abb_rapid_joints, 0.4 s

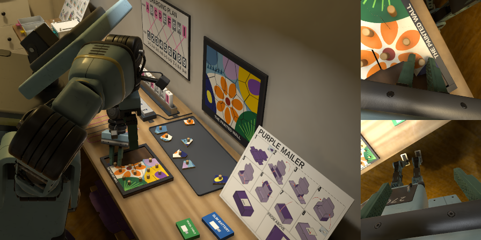R joints 3 136 59 123 147 -91 63, 256 -201 1293, 0 0 -100, 0 -100 0, 110. L joints 46 76 -69 133 75 -62 -65, 225 263 838, -17 -33 -93, -89 45 0, 21. Torso joints 483. Base. Camera 188 -1056 1873, 19 82 -54, 97 -22 0
T_ROB_R: MoveAbsJ [3.3,135.5,58.5,122.8,147.1,-91.1,63.1], vmax, fine, tool0;
T_ROB_R: g_MoveTo 110.0;
T_ROB_L: MoveAbsJ [46.2,76.5,-68.9,133.3,75.1,-62.1,-65.0], vmax, fine, tool0;
T_ROB_L: g_MoveTo 20.7;
Set_torso [483.0];
Set_base [0.0,0.0,0.0];

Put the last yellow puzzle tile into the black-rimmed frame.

T_ROB_L: MoveAbsJ [47.4,77.7,-67.8,135.0,76.9,-63.4,-64.5], vmax, fine, tool0;
Set_base [0.0,0.1,0.0];
